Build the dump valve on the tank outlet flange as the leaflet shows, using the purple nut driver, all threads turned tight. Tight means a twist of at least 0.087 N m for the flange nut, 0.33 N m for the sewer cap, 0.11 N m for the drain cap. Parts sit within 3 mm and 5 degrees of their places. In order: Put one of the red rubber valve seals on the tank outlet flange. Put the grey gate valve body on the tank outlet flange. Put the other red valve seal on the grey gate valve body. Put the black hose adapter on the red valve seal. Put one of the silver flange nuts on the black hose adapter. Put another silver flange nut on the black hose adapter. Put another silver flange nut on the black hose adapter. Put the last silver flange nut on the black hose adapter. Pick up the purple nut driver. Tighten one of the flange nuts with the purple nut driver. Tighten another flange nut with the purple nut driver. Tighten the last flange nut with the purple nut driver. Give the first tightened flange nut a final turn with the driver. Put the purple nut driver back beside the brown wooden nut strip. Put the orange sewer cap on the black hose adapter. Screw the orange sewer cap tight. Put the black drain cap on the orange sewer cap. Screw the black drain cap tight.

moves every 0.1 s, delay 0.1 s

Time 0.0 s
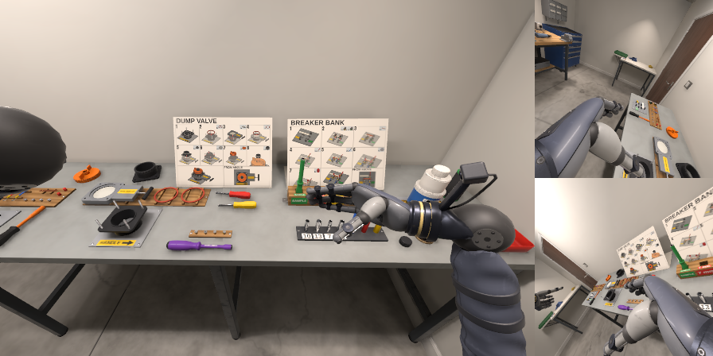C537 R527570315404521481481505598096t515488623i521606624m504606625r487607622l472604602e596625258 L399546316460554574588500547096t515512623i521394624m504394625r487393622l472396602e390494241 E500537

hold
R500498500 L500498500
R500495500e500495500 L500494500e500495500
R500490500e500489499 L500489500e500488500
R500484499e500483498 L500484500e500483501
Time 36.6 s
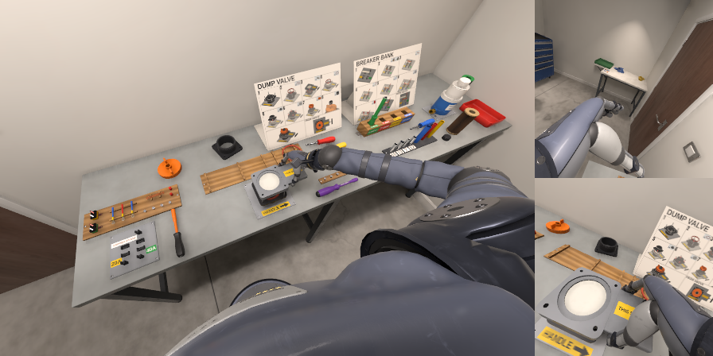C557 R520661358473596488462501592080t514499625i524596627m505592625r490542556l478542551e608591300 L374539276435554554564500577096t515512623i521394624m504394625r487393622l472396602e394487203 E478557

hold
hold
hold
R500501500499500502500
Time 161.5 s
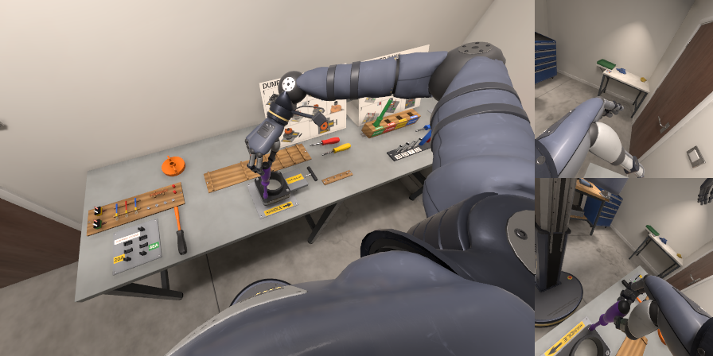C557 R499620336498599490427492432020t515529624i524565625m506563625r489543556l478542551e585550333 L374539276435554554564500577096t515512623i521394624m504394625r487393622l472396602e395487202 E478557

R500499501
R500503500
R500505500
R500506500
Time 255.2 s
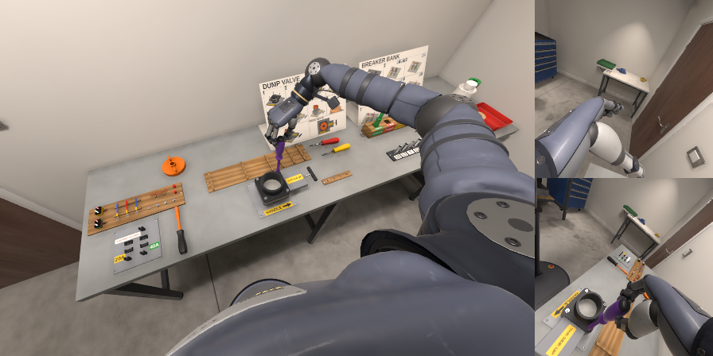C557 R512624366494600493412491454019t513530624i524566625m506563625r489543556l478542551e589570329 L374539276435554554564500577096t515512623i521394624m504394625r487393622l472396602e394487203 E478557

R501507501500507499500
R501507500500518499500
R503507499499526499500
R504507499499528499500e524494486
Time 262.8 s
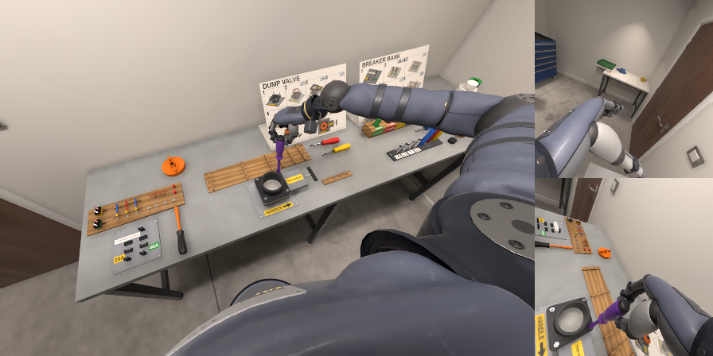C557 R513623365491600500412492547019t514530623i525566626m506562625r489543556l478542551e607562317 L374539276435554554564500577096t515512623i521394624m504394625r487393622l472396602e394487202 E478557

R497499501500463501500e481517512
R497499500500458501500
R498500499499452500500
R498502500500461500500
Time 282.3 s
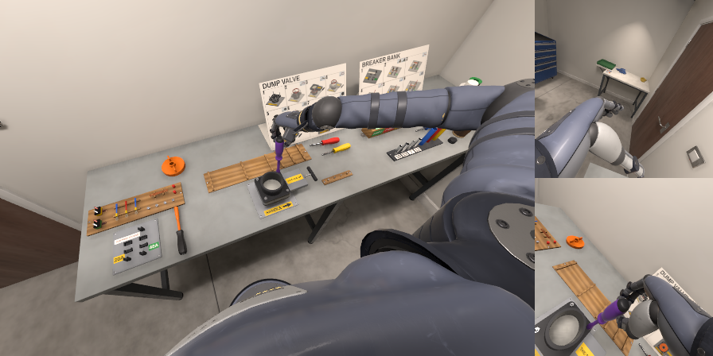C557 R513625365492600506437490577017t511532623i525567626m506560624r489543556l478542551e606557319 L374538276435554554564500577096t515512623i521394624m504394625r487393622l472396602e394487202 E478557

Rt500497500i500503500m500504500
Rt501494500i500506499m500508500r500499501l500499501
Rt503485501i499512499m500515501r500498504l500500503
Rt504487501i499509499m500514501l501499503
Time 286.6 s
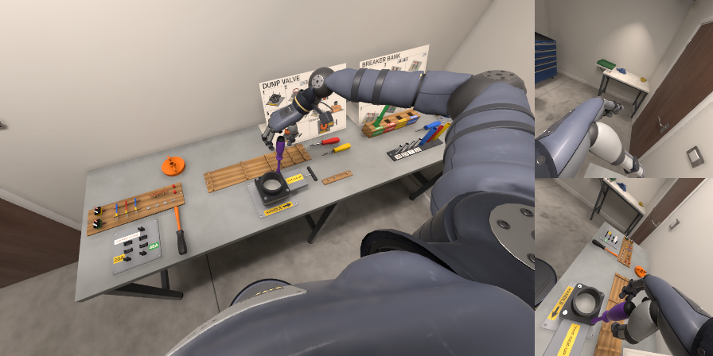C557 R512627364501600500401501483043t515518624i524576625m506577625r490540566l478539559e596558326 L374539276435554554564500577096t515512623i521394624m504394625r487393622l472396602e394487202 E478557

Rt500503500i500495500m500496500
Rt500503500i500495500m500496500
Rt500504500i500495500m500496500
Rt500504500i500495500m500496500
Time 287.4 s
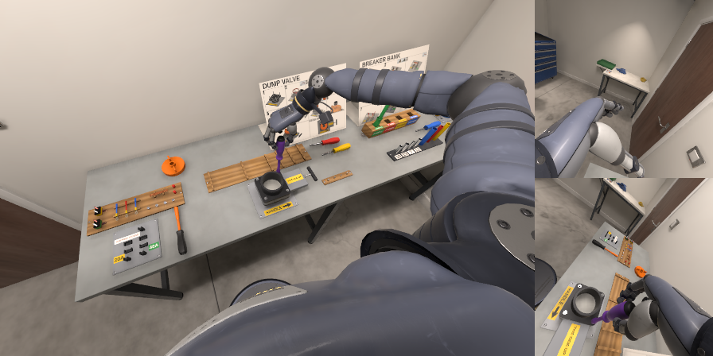C557 R512627364501600500401501483026t515525624i524564626m506567625r490540566l478539559e596558326 L374539276435554554564500577096t515512623i521394624m504394625r487393622l472396602e394487202 E478557

Rt500508498i499496498m500498498r500500499
Rt501515497i499494498m500496498r500500497l501501497
Ri499494498
Rm500495498r500500497
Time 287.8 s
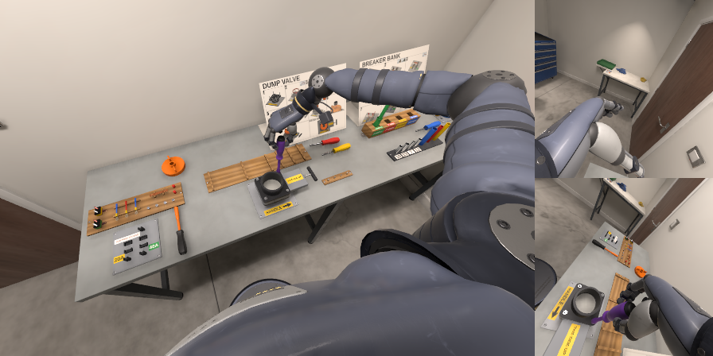C557 R512627364501600500401501483023t515526624i524563625m506566625r490540565l479539558e596558326 L374539276435554554564500577096t515512623i521394624m504394625r487393622l472396602e394487202 E478557

Ri499493498m500494498r500500497l501500498
Rl500500498
Rr500500497l500500498
hold
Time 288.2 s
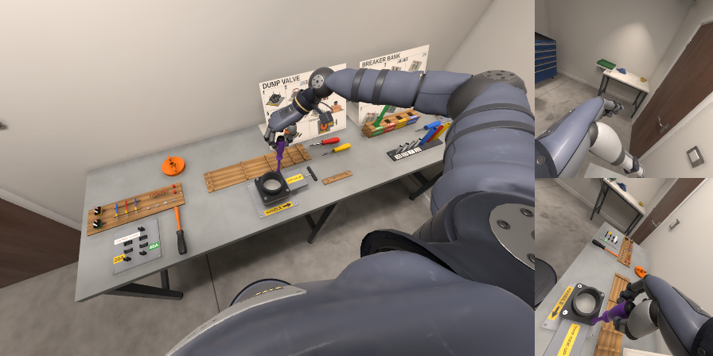C557 R512627364501600500401501483022t515527624i524563625m506566625r490540561l479540554e596558326 L374539276435554554564500577096t515512623i521394624m504394625r487393622l472396602e394487202 E478557

R500500501r500501497l500501498
hold
hold
R501501500r500501498l500501498
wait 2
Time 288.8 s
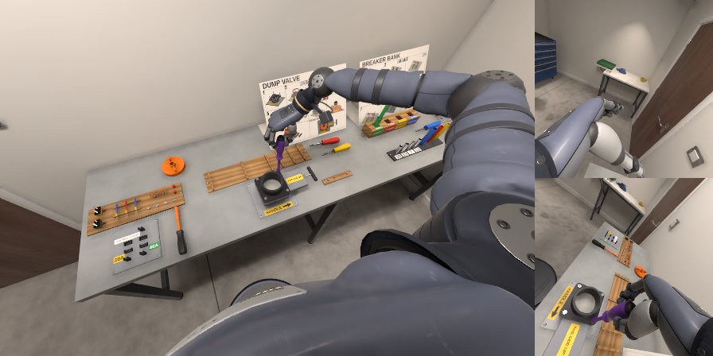C557 R512627364501600500401501483022t515527624i524562625m506566625r490541557l478541552e596558326 L374539276435554554564500577096t515512623i521394624m504394625r487393622l472396602e394487202 E478557

R500500500t502512497r499502499
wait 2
Rt502515496i499492498m499492497
Rt502516496
Rt502517495i498491498m500491497
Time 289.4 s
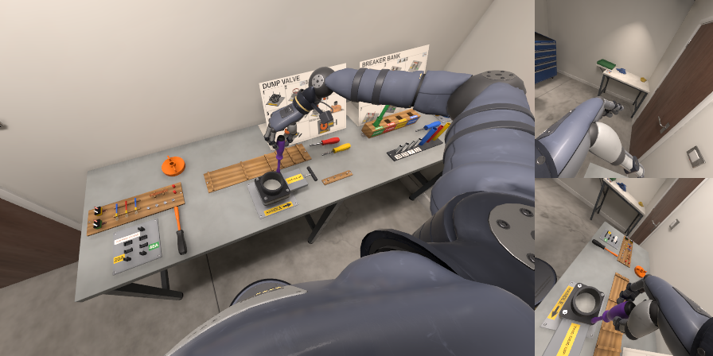C557 R512627364501600500401501483022t515527624i524562625m506566625r490543556l478542551e596558326 L374539276435554554564500577096t515512623i521394624m504394625r487393622l472396602e394487202 E478557

hold
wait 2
Re501511498
Re502519496
Re502521495
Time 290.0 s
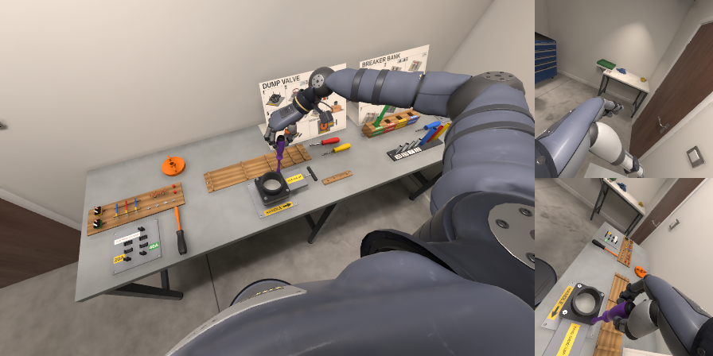C557 R512627364501600500401501483021t515527624i524562626m506566625r490543556l478542551e596560326 L374539276435554554564500577096t515512623i521394624m504394625r487393622l472396602e394487202 E478557

Rt502519495i498491497m499490496e500523495
Re499523495
Re498523495
Re497522495
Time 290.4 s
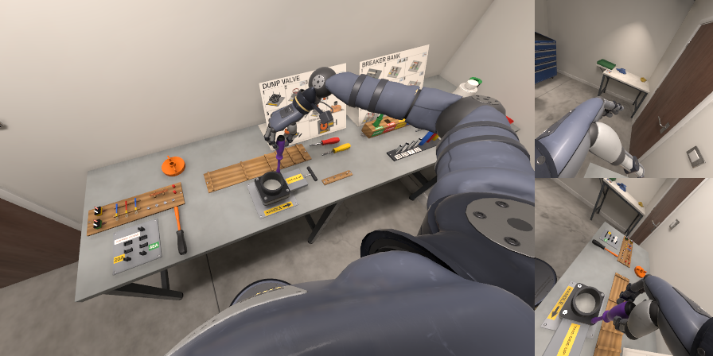C557 R512627364500600500401500483021t515527624i524562626m505566625r490543556l478542551e597569324 L374538276435554554564500577096t515512623i521394624m504394625r487393622l472396602e394487202 E478557

Re496524494
Re494525494
Re493525493
Rt502520494i499490497e491525493
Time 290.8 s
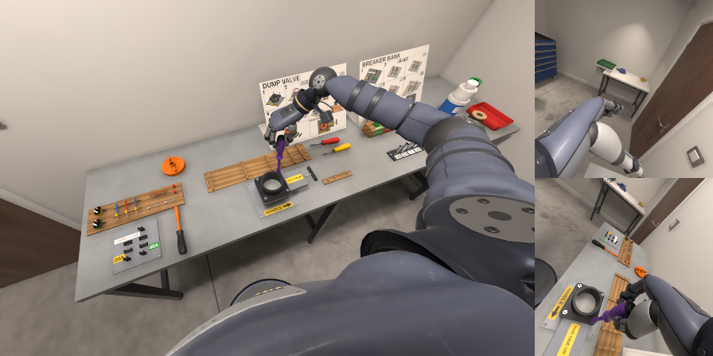C557 R512627364500600500401500483021t515527624i524562626m505566625r490543556l478542551e595579321 L374538276435554554564500577096t515512623i521394624m504394625r487393622l472396602e394487202 E478557

Re489526493
Re487527492
Rt502522493m500489496e484527492
Re482527492
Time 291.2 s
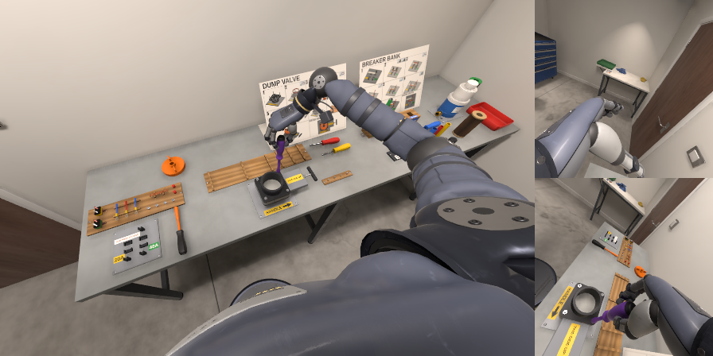C557 R512627364500600500401500483021t515528624i525561626m505566625r490543556l478542551e591590318 L374539276435554554564500577096t515512623i521394624m504394625r487393622l472396602e394487202 E478557

Ri497490496m500488495e480527492
Re477526491
Re474525491
Re477519493
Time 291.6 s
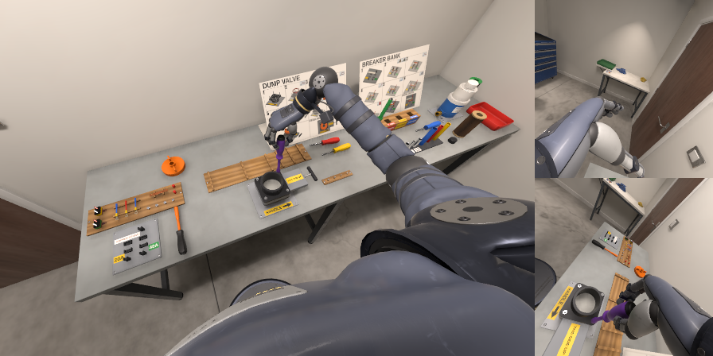C557 R512627364500600500401500483020t515528624i524561625m505566625r490543556l478542551e582602314 L374538276435554554564500577096t515512623i521394624m504394625r487393622l472396602e394487202 E478557

hold
hold
hold
R501498501500496500500t503525491i498488496m500487495
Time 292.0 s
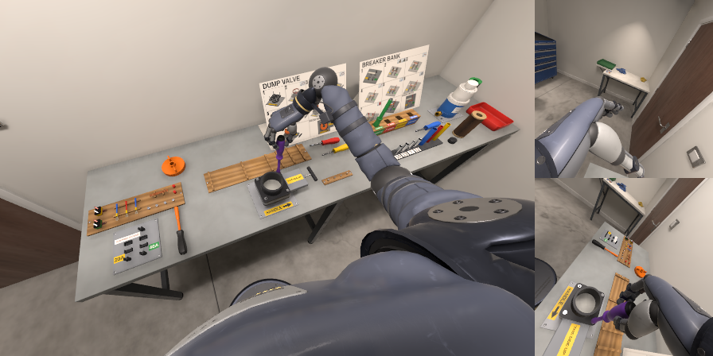C557 R512627364500600500401500483020t515528624i524561625m505566625r490543556l478542551e577607312 L374539276435554554564500577096t515512623i521394624m504394625r487393622l472396602e394487203 E478557

R500495501500491500500t503527490m500486494
R500493500500489500500i498487496
R499492499500490500500
R500486500500494500500t502523492i498488496m500487495
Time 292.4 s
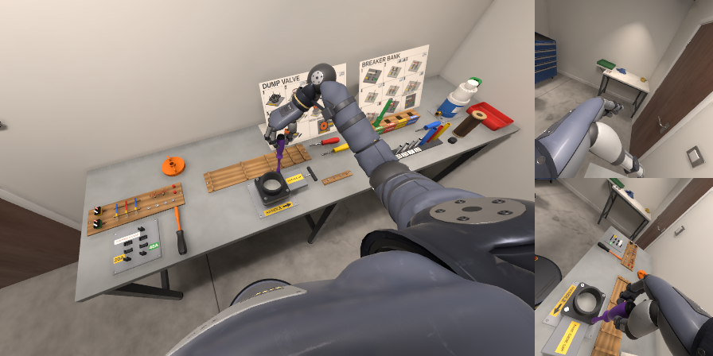C557 R512626364501600500404501473020t515528624i524561625m505566625r490543556l478542551e576605314 L374539276435554554564500577096t515512623i521394624m504394625r487393622l472396602e394487202 E478557

R501478499500497500500t502519494i498491497m500489496e502489509
R504473492500495500500t502521493i498490496e513483510
R506474484500491500500t502523492i498489496m500487495e522479508
R512484470500489500500e533481498
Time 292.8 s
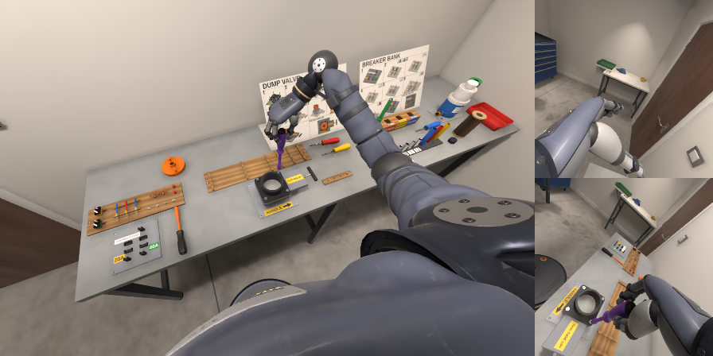C557 R513617363501600500406501465020t515528624i524561625m505566625r490543556l478542551e577600318 L374539276435554554564500577096t515512623i521394624m504394625r487393622l472396602e394487202 E478557

R517495458500489500500e536490487
R517505457499488500500e530499482
R514511465499488500500e520503483
R508516480499489500500
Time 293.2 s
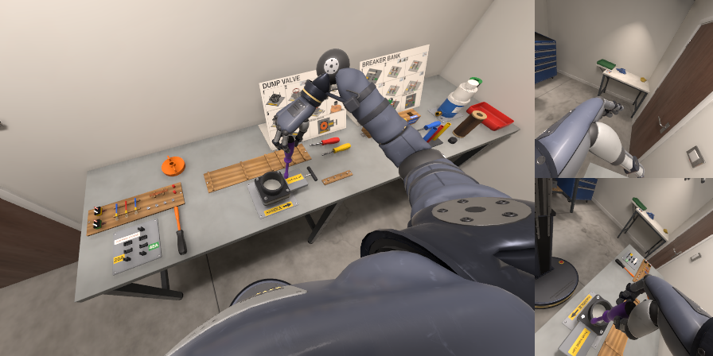C557 R518614350501600501412501452020t515528624i525561625m505566625r489543556l478542551e590595314 L374538276435554554564500577096t515512623i521394624m504394625r487393622l472396602e394487202 E478557

R502517493499490500500
R499512500499493500500
hold
hold
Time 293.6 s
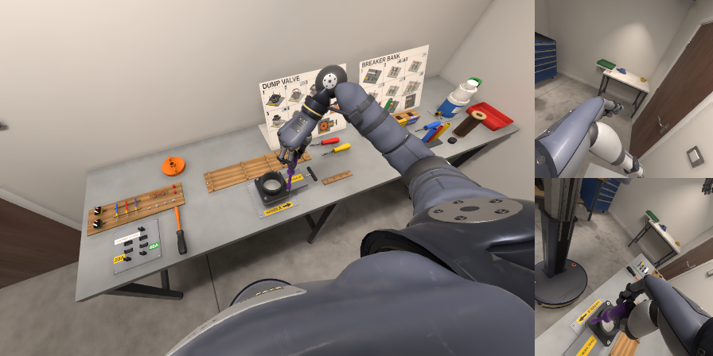C557 R520620343501600500421501438020t515528624i525561625m505566625r489543556l478542551e592597312 L374539276435554554564500577096t515512623i521394624m504394625r487393622l472396602e394487202 E478557

hold
hold
hold
R500502500
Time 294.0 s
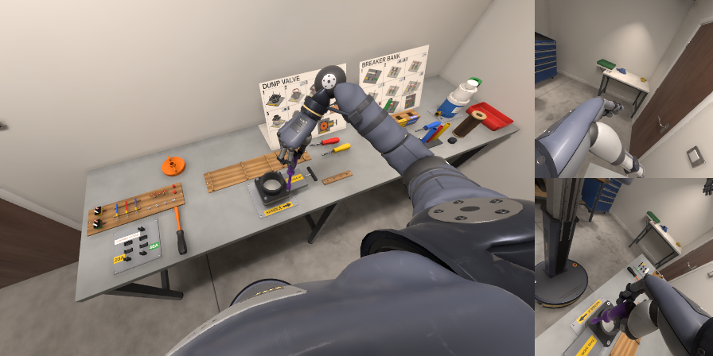C557 R520621343501600500421501438020t515528624i525561625m505566625r489543556l478542551e592597312 L374539276435554554564500577096t515512623i521394624m504394625r487393622l472396602e394487203 E478557

R500504500501500500500
R501504499
R501504499
R500505500
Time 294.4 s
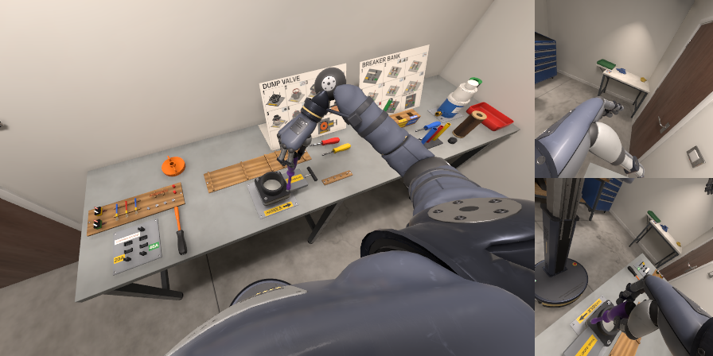C557 R521622343501600501422501438020t515528624i525561625m505566625r490543556l478542551e592597311 L374539276435554554564500577096t515512623i521394624m504394625r487393622l472396602e394487202 E478557

R500506500
R500506500
R500505500
R500503500
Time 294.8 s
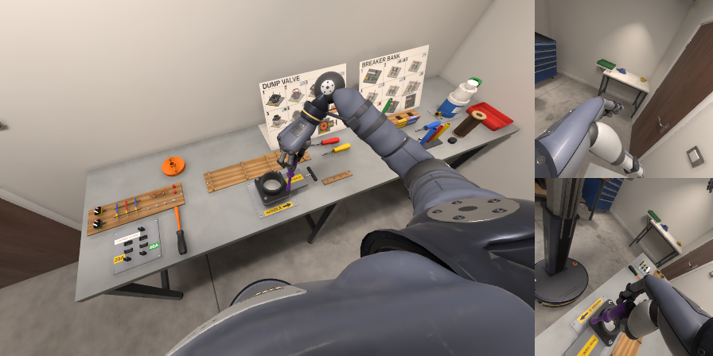C557 R521624343501600501421501438020t515528624i525561625m505566625r489543556l478542551e592598310 L374539276435554554564500577096t515512623i521394624m504394625r487393622l472396602e394487202 E478557

hold
hold
hold
hold
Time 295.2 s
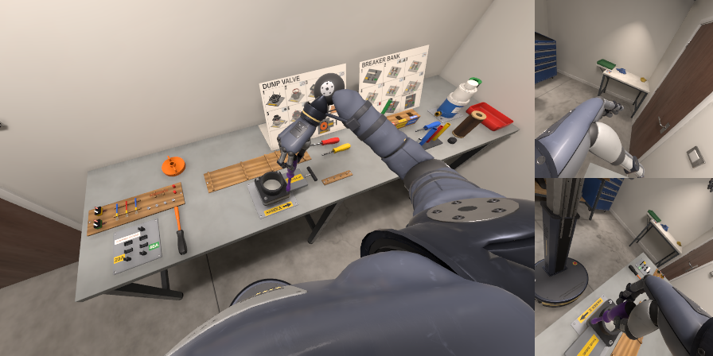C557 R521625343501600501421501438020t515528624i525561625m505566625r490543556l478542551e592598311 L374539276435554554564500577096t515512623i521394624m504394625r487393622l472396602e394487203 E478557

Re506493502
Re511484505
R500501500e513480506
Re512480506
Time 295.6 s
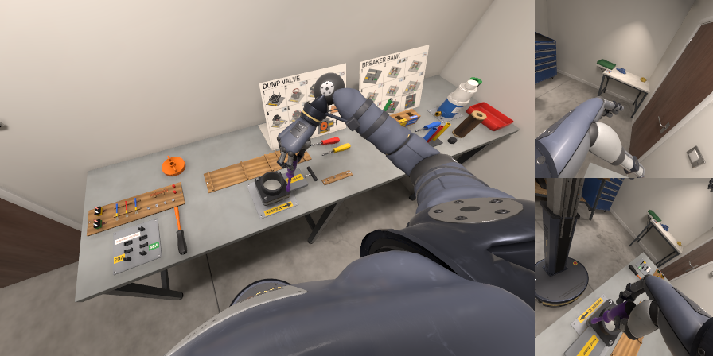C557 R521625343501600501421501438020t515528624i525561625m505566625r490543556l478542551e595595312 L374539276435554554564500577096t515512623i521394624m504394625r487393622l472396602e394487203 E478557

R500501500e509484505
R499502500e505492502
R499503499500508501500
R499503499500529500500
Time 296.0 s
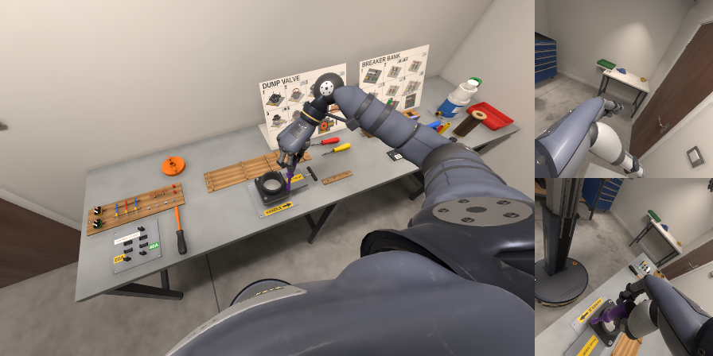C557 R520625343500600501421501439020t515528624i525561625m505566625r490543556l478542551e598588314 L374538276435554554564500577096t515512623i521394624m504394625r487393622l472396602e394487202 E478557

R500503500500546500500
R501503500500552500500t503523492i497489496m501486494
R500503500500552500500
R499503500500551501500
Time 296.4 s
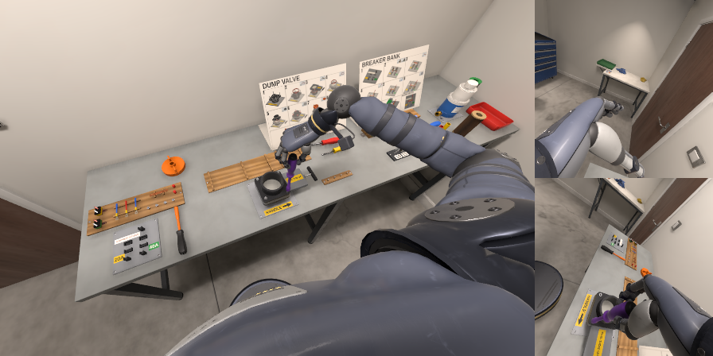C557 R520625343502600501401502489020t515528624i524561625m506566625r490543556l478542551e608585306 L374538276435554554564500577096t515512623i521394624m504394625r487393622l472396602e394487203 E478557

R498503500500549501500t504525491i497488496
R497503501500549500500
R497503502500550500500t504526491m499486494
R499503502500552500500e475541498
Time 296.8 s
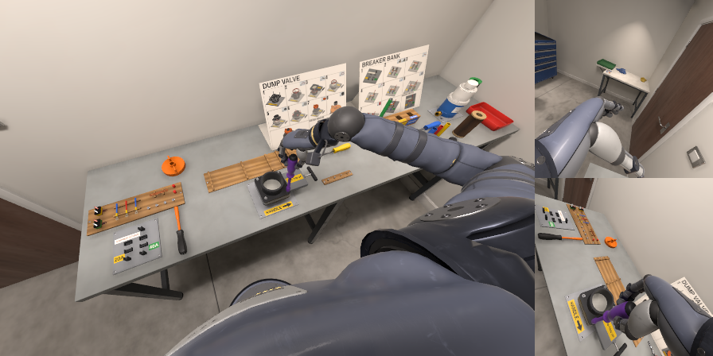C557 R519625343502600500424502565020t515528624i524561625m507565625r489543556l478542551e613583301 L374538276435554554564500577096t515512623i521394624m504394625r487393622l472396602e394487203 E478557

R500503502501554500500
R500503503501555500500
R499503503500555500500
R499503502500544499500
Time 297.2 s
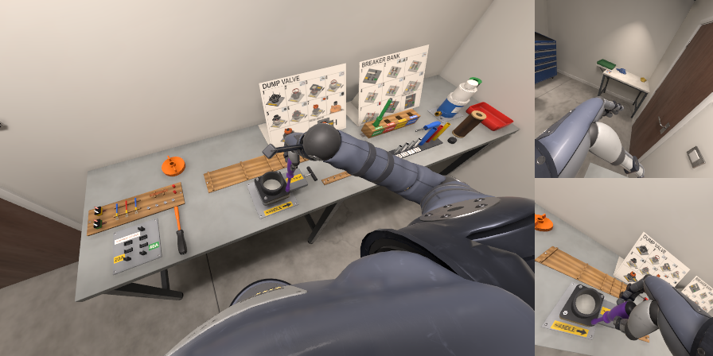C557 R519625344500600500481500598020t515528624i524561625m506565625r489543556l478542551e598602301 L374538276435554554564500577096t515512623i521394624m504394625r487393622l472396602e394487203 E478557

R497502500500526499500e474503517
R498502500500516499500e502465537
R503503501499515499500e510448544
R505503502499515500500e505451537
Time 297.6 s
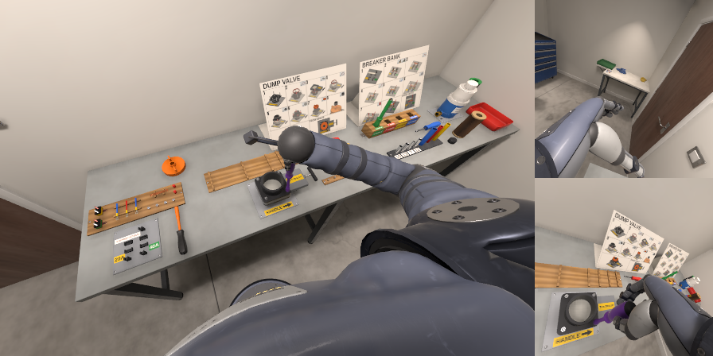C557 R518625344500600500529500596020t515528624i523561625m506565624r489543556l478542551e588603310 L374539276435554554564500577096t515512623i521394624m504394625r487393622l472396602e395487203 E478557

R503503501499514500500e499457530
R501503501499514500500e495462525
R500503501499514500500e492467521
R500503501499518500500e485464523
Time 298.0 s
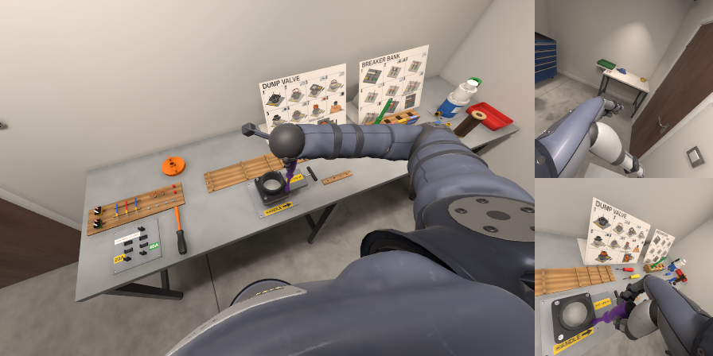C557 R519625344500600499548501588020t515528624i523561625m506565624r489543556l478542551e588584324 L374539276435554554564500577096t515512623i521394624m504394625r487393622l472396602e394487203 E478557

R501503501499527500500e477459525
R503503502499534499500e472460523
R502501502500528499500e478472515
R500497501
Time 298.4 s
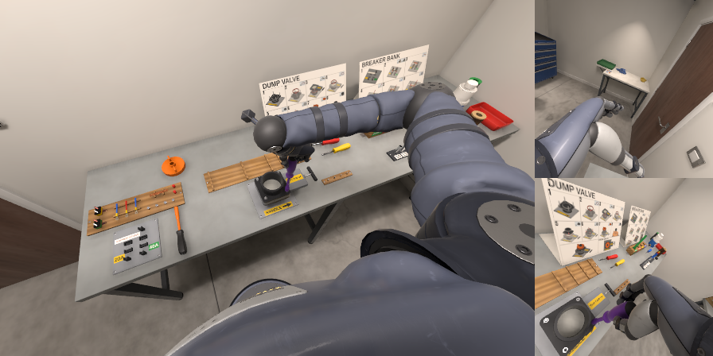C557 R519625345499600499575501567020t515528624i523561625m506565624r489543556l478542551e579567334 L374538276435554554564500577096t515512623i521394624m504394625r487393622l472396602e394487203 E478557

R500496500499491500500e503490500
R500497499499467500500e518484496
R500498498500452500500
R500498497500446500500
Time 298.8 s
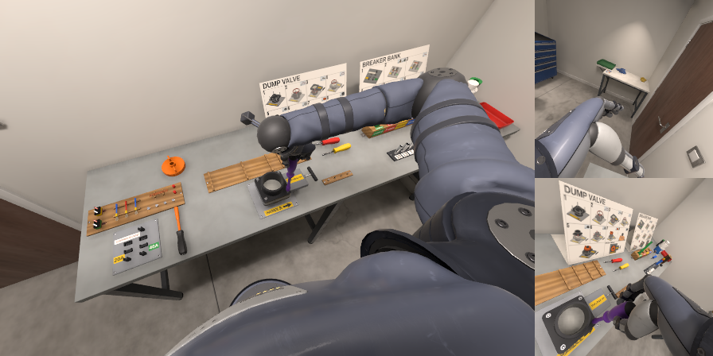C557 R519624344500600498560501580020t515528624i524561625m506565624r489543556l478542551e580561334 L374539276435554554564500577096t515512623i521394624m504394625r487393622l472396602e394487202 E478557

R500498497500445500500e547486476
R500499497500445501500
R500499498500446501500
R500499498500447501500
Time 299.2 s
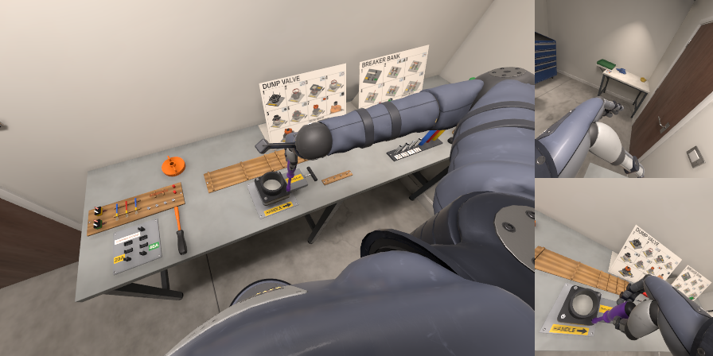C557 R519624344502600498485502599020t515528624i523561625m506565624r489543556l478542551e599556325 L374539276435554554564500577096t515512623i521394624m504394625r487393622l472396602e394487202 E478557

R500499498500451501500e531489472
R501499499500457501500t502525492i498488496m500487495
R501499500500462501500
R501499500500464501500
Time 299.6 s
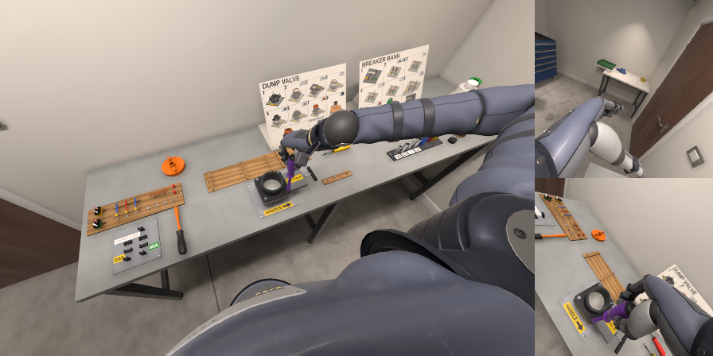C557 R519624343503600500426502567020t515528624i524561625m506565625r489543556l478542551e611552313 L374538276435554554564500577096t515512623i521394624m504394625r487393622l472396602e394487202 E478557

R500499500500466501500
R501499501500468501500
R501499501500468501500t502524492i498489496
R501499501500467501500t502523492
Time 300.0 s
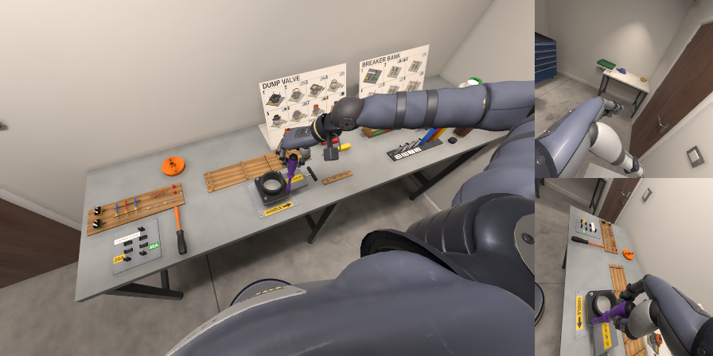C557 R520624343502600500403502524020t515528624i524561625m506566625r489543556l478542551e613550311 L374538276435554554564500577096t515512623i521394624m504394625r487393622l472396602e394487202 E478557

R500499500500465500500i498490496e490507511 Le500500500
R500499499500462500500m499487495
R501500500499456500500
R501500501500453500500
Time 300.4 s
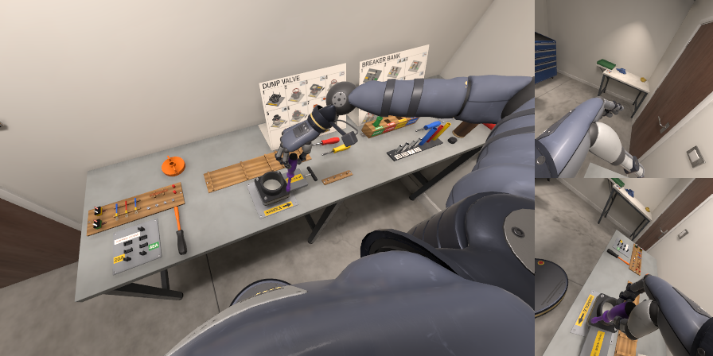C557 R520624343501600501404501471020t515528624i524561625m506566625r489543556l478542551e609552316 L374538276435554554564500577096t515512623i521394624m504394625r487393622l472396602e394487202 E478557

R500503500500468501500t503524492i498489497
R500506500
hold
R502503498500500499500
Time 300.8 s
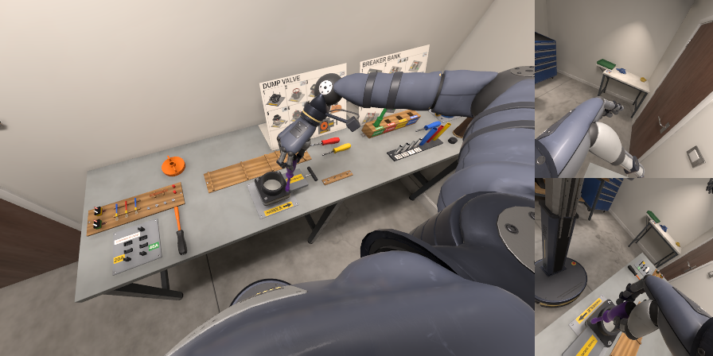C557 R520625343499600501421500438020t515528624i524561626m505566625r489543556l478542551e602554322 L374539276435554554564500577096t515512623i521394624m504394625r487393622l472396602e395487202 E478557

hold
Rt502522493i498490496
R500503501500504500500
R500503501500522499500
